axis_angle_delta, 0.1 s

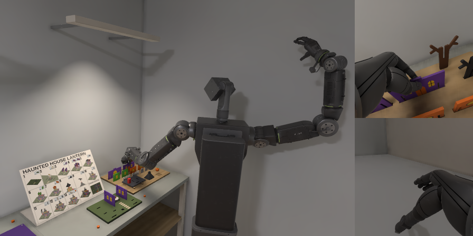R 129 -360 960, 96 28 -6, -8 45 89, 81, tips 13 -10 103, 18 89 104, 3 90 105, -11 90 102, -24 88 86. L 462 656 73, 40 -13 -91, -38 -93 -3, 0, tips 12 -33 105, 14 -47 106, 6 -37 62, -8 -34 55, -18 -33 50. Base. Camera -1123 108 818, 97 11 -21, 12 -99 6

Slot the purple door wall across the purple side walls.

right position: 0.0 0.0 0.0; index: 0.0 0.0 0.0; middle: 0.0 0.0 0.0; ring: 0.0 0.0 0.0; little: 0.0 0.0 0.0
left position: 0.0 0.1 0.3; gripper: 0.0; thumb: 0.1 -0.5 -0.2; index: 0.1 0.5 -0.2; middle: 0.0 0.0 -0.3; ring: 0.0 0.0 -0.2; little: 0.1 0.0 -0.2
base: 0.0 0.0 0.0
